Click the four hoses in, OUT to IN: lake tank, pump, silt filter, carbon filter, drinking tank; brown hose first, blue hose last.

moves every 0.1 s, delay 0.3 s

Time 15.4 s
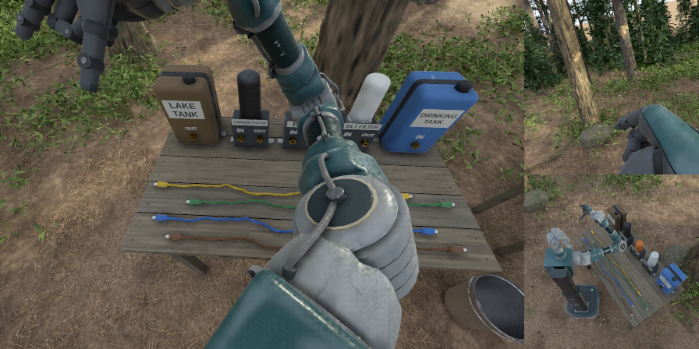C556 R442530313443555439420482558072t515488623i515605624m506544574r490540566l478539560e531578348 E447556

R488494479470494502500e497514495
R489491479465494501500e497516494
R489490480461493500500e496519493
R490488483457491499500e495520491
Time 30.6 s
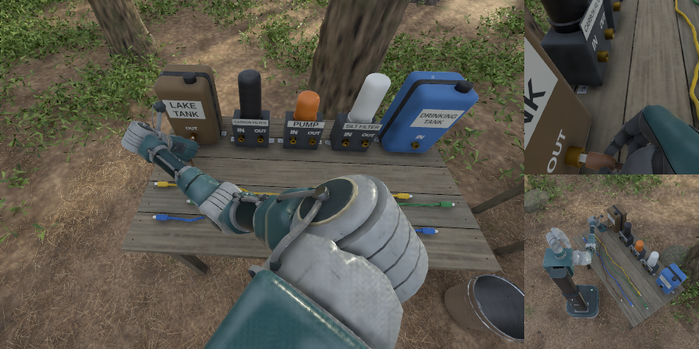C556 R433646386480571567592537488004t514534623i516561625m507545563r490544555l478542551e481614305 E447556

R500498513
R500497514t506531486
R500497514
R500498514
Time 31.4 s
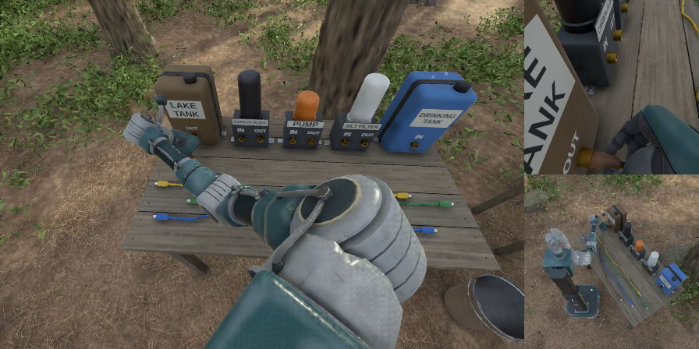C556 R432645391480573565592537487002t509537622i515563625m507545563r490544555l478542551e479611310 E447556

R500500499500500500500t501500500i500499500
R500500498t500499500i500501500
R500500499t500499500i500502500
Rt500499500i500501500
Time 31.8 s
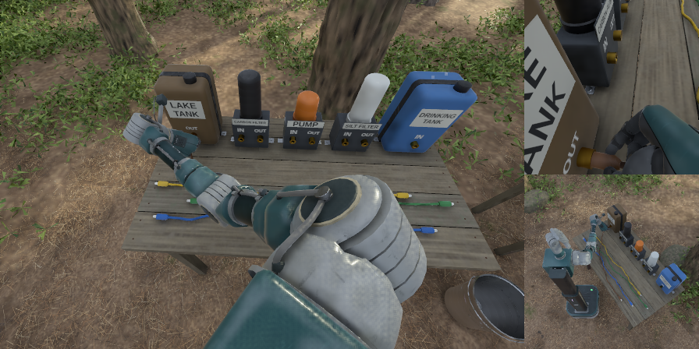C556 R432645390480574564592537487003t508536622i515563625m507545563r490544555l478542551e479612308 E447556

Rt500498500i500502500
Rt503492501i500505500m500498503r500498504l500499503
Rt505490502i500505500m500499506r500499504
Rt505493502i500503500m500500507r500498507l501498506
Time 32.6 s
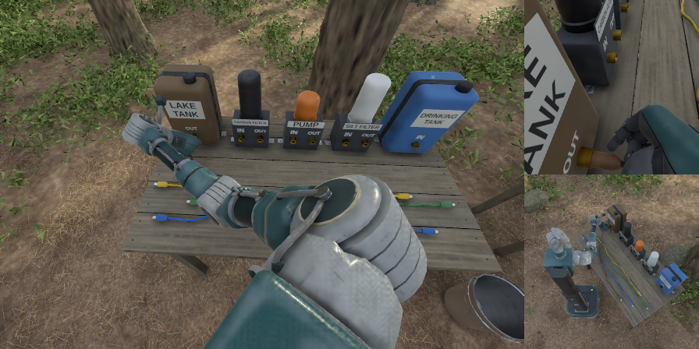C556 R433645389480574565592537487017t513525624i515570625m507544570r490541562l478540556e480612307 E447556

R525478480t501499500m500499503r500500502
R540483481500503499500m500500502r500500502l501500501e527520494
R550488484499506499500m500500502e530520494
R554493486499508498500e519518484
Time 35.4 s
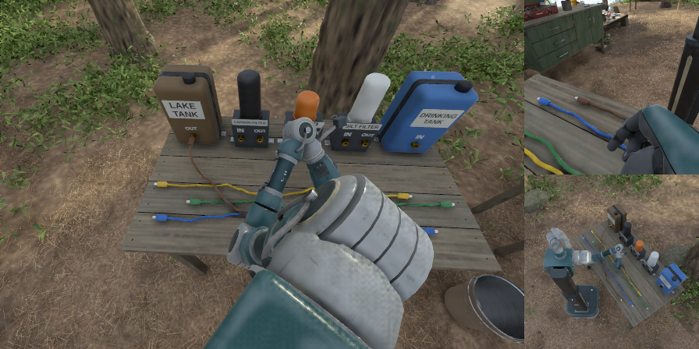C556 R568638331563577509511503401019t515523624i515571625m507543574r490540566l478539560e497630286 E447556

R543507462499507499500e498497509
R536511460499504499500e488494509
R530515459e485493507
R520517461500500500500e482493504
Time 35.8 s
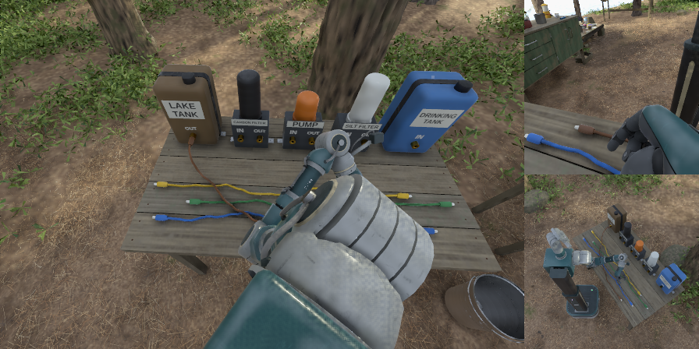C556 R587640316565576498496500400019t515523624i515571625m507543574r490540566l478539560e501631288 E447556

R510517466e481492504
R503514474e482492505
R500511483e486492506
R499506491e492495504
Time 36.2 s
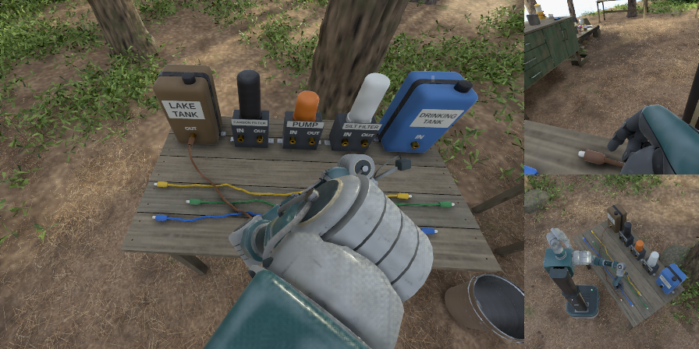C556 R596646300566575497495500400019t515523624i515571625m507543574r490540566l478539560e494629290 E447556

hold
hold
R500500499
hold
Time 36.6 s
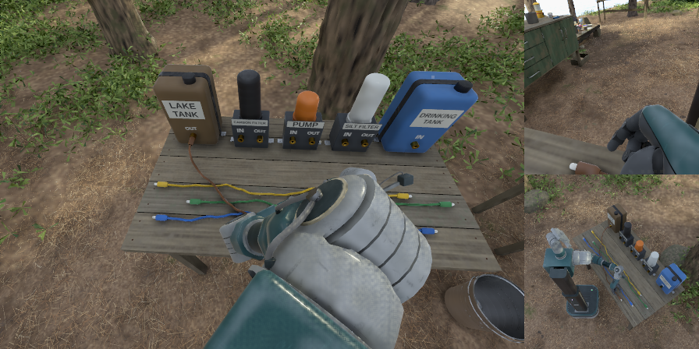C556 R596649296566575497495500400019t515523624i515571625m507543574r490540566l478539560e490626291 E447556

hold
hold
R500500499
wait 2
R505505498e502498509
R511510497e504497515
R514516498e509500512
R514518498500501500500
R510519497
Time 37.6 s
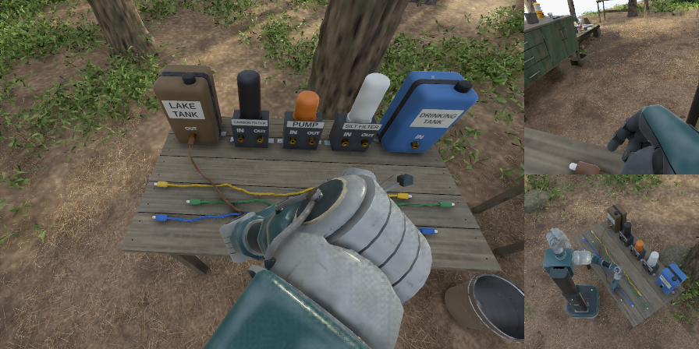C556 R598651296566575497495500400019t515523624i515571625m507543574r490540566l478539560e491626294 E447556

R505517498
R501514498
R500510499
R500505499
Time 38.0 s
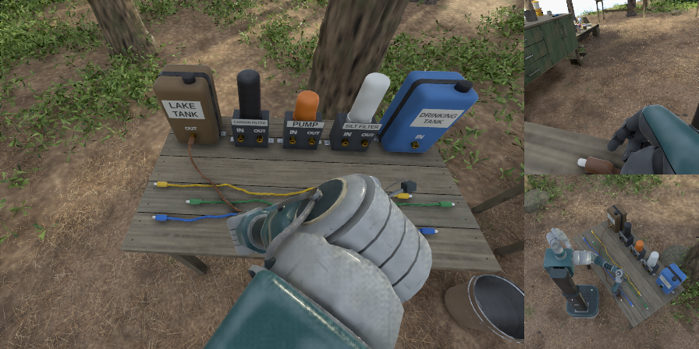C556 R602658295566575496494500400019t515523624i515571625m507543574r490540566l478539560e494627295 E447556

hold
Rt498499500
hold
hold
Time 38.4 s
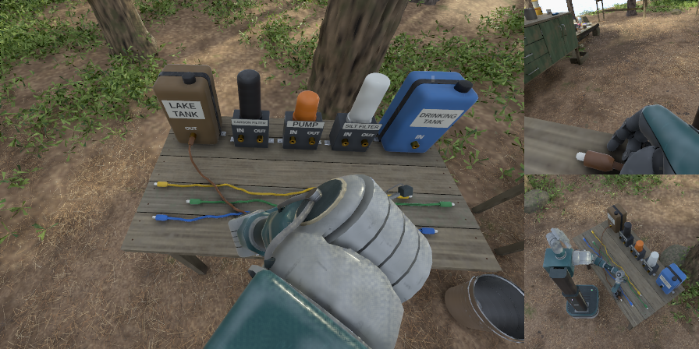C556 R603661295566575496494500400019t516523624i515571625m507543574r490540566l478539560e495627294 E447556

R500501499
R500499499t497499500
Rt497499501
hold
Rt499501500i500498500
Rt500506500i500496500
Ri500496500
Ri500496500
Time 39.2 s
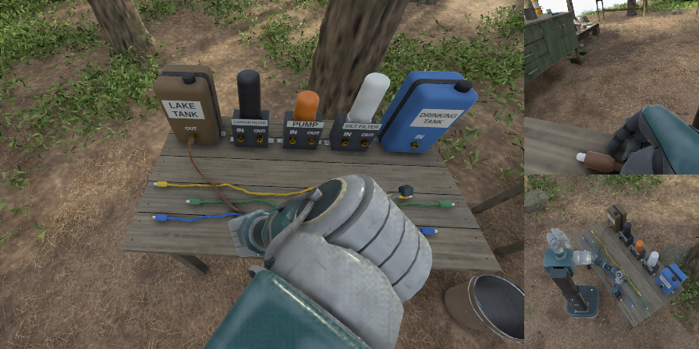C556 R603661295566575496494500400019t515523625i515571625m507543574r490540566l478539560e495627294 E447556

Rt499505500i500495500
Rt499505500
Rt499505500i500495500
Rt499506499i500495500
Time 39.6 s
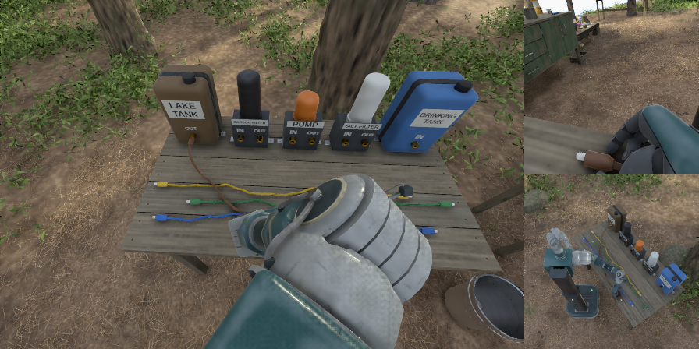C556 R603661295566575496494500400012t516528625i515566625m507543574r490540566l478539560e495627294 E447556

Rt499502499i500499500
R500500499t500513496i502488496m500500499r500500499l501500499
Rt501522492i504479492m500500497r500500497l501500497
Rt500516495i502485495
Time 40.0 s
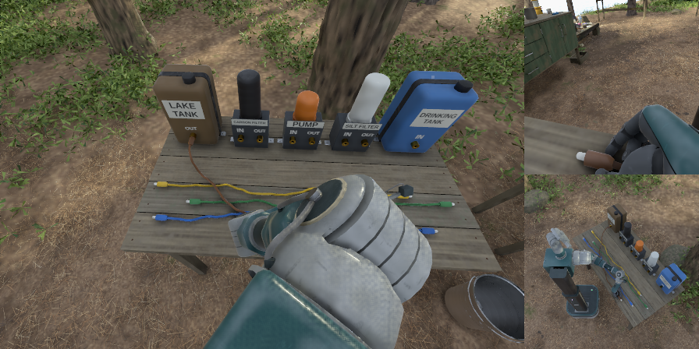C556 R603661295566575496494500400007t516532625i515563626m507543574r490540566l478539560e495627294 E447556

Ri502486495m500500497r500500497
Rt501514495m500500497r500500497l501501497
Rm500500497
Rm500500497r500500497
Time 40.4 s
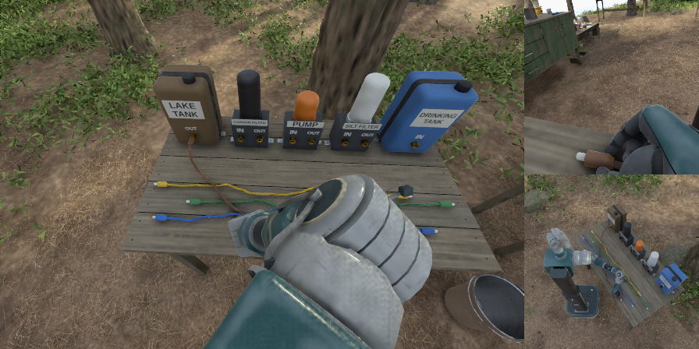C556 R603661295566575496494500400004t516533624i516562625m507543572r490540563l479539557e495627294 E447556

Rm500500497r500500497l500500498
R500498499
R500492499m500500497r500501498l500500498
R499484499
R499473500t501514496m500500497r499501498l500501499
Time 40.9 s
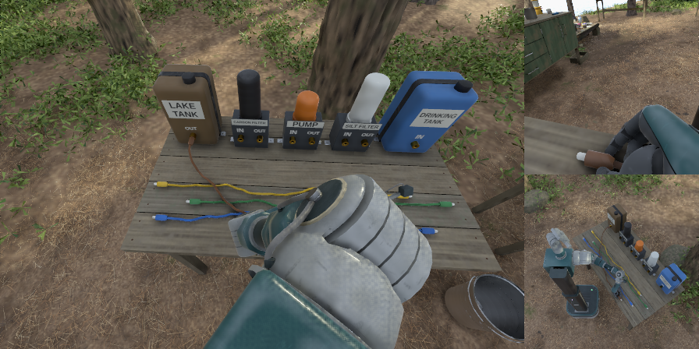C556 R603661295566575496494500400005t516533624i515561625m507544567r491540559l479540554e495627294 E447556

R498465503501499500500
R493460512501496500500
R487459522501493501500m500501499r500502499l500501499
R481467532502488502500t502516495i503485495
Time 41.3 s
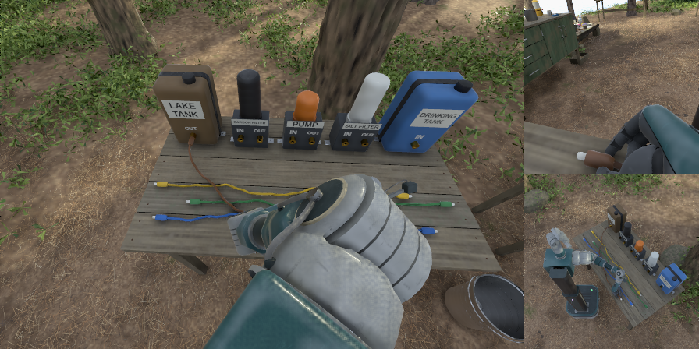C556 R602653295566575496494500400005t516533624i515561625m507544564r490541557l479540552e494626297 E447556

R479478537504484503500t502519493i503482493
R479489537504481504500t502522492i503479492e475484503
R480495535504481504500t503525490i504476489e471477509
R481498534504481504500t502523491i504478490e469472513
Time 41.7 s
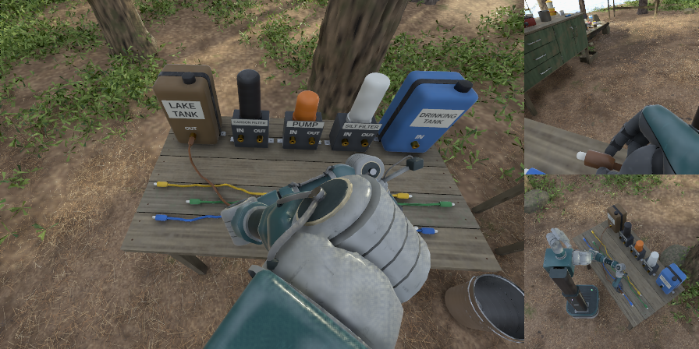C556 R596638306564577506507502400005t516533624i516561625m507545563r490542556l478541551e487621300 E447556

R482499533504480503500t501515495i502486495m500501499r500501499e471470513
R482498533505480503500t501514496i502487496e474469513
R482498534505481504500e477469513
R482498534504481504500e481469514
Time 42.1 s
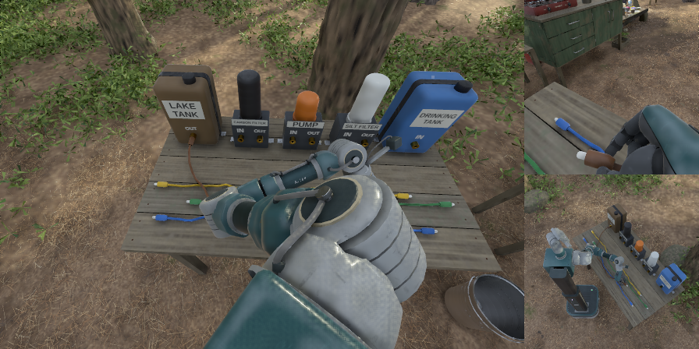C556 R588636322554580527533509406005t516533624i515561625m507545563r490543556l478541551e475611305 E447556

R483498533504480504500e484469514
R482498533504480504500e486470513
R480498533505481504500e488471511
R477500531505481504500e488473508
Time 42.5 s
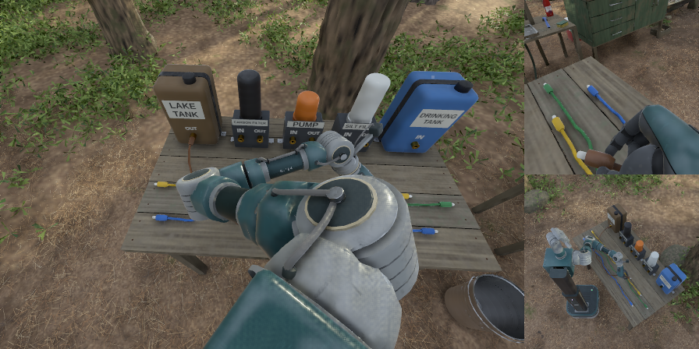C556 R580636337540580545557516420005t516533624i515562625m507546562r490543555l478542551e466598310 E447556

R474500528504480504500e489475505
R470501523504480504500e488477500
R467501519505480504500e487480495
R465503513505480504500e487485491
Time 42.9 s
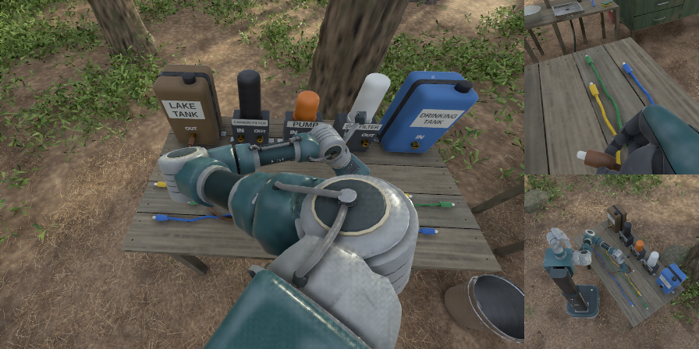C556 R571635352521579558576524440005t516533624i515562625m507546562r490543555l478542551e461586313 E447556

R462504508504480504500e486488487
R457506503504481504500e484485483
R453508500504482503500e483480481
R451511503503486503500e482470485
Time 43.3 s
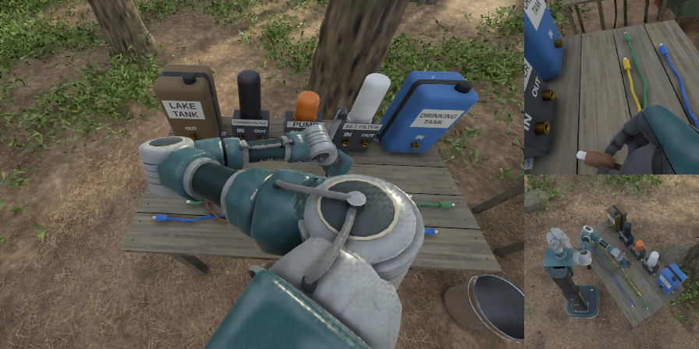C556 R556636359499576566588532465005t516534624i515562625m507546562r490543555l478542551e456579309 E447556

R453513510502491502500e488464494
R465515520t502517494i503482493m499499501r499500500e497467508
R481515525t502513496i503485495e506472522
R494512523500499500500e512482527
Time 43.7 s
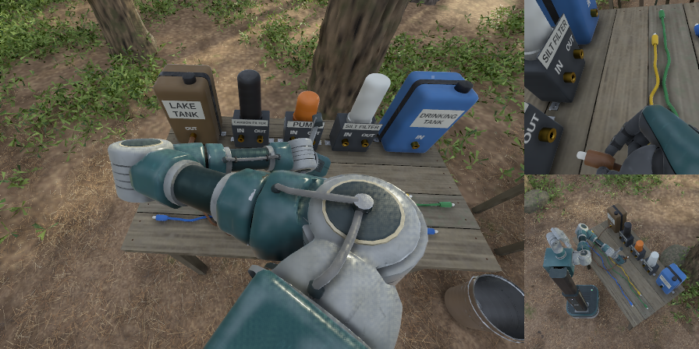C556 R536640362481572567592537487005t516534624i515562625m507546562r490543555l478542551e449568304 E447556

R500507517i502486495e512488523
R501503508e508493514
hold
hold
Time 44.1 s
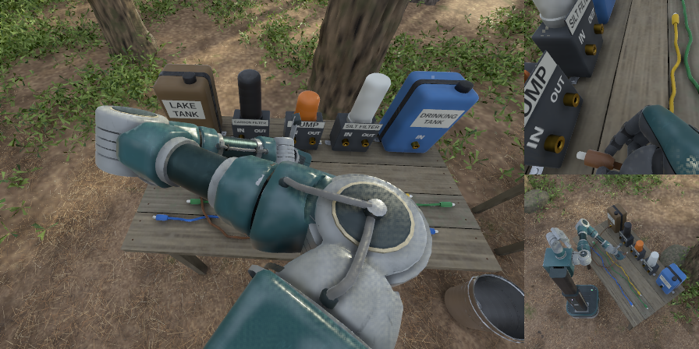C556 R528646371479572566592537489005t516533624i516562625m506545563r489543556l478541551e452560312 E447556

hold
hold
hold
R501498499
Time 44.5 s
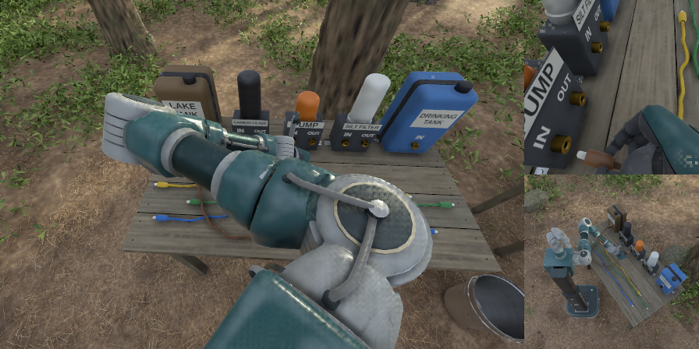C556 R528647372479572566592537489005t516533624i515562625m506545563r489543556l478541551e453559313 E447556

hold
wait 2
Re499506497
Re495518488
Re493529480
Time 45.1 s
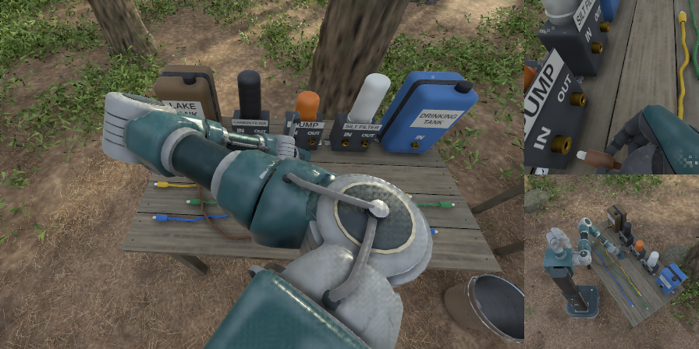C556 R528647372479572566592537489005t516533624i515562625m506545563r489543556l478541551e453559313 E447556

Re493532477
R500500498500501500500e496535475
Re499538474
Re502540473
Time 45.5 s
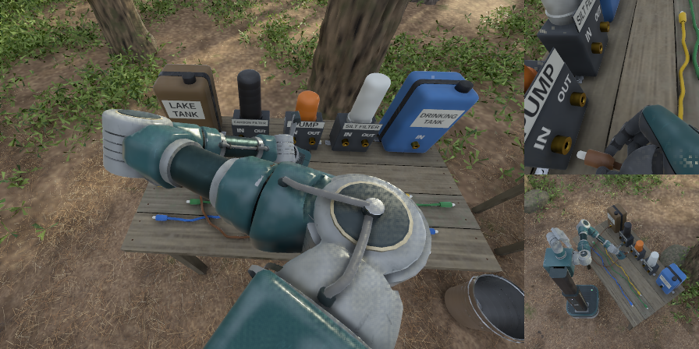C556 R529646372479572566592537489005t516533624i515562625m506545563r489543556l478541551e451568306 E447556

R501500498e505541473
Re509541473
Re513541474
R500499498e516541474
